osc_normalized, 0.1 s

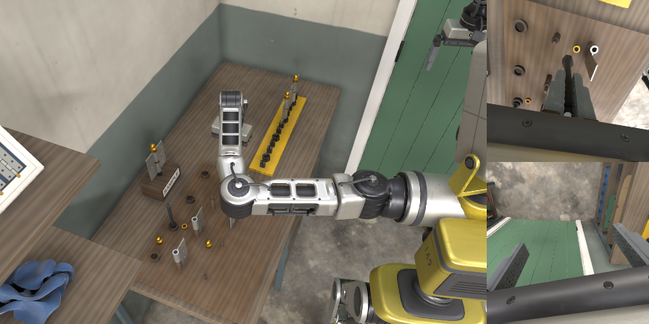R 403 -4 478, 0 0 -100, 0 100 0, 110. L 288 570 191, -1 0 -100, -27 -96 0, 9. Base. Camera -503 453 1082, 65 7 -76, 11 -99 0

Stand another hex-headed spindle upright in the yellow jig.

[0.000, 0.000, 0.000, 0.000, 0.000, 0.000, -1.00, 0.139, -0.103, -0.003, 0.000, 0.000, 0.000, 0.99, 0.000, 0.000, 0.000]
